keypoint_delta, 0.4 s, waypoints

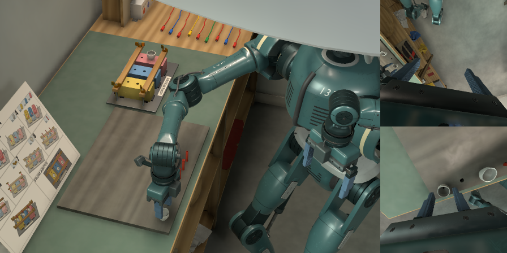R -30 1274 1090, 0 100 0, 42 0 91, 44. L 350 991 954, 0 100 0, 57 0 -82, 110. Base. Camera 1336, 2 66 75, 100 -4 0

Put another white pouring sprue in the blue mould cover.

R501522501498500500498500500 L500500500 B500500500
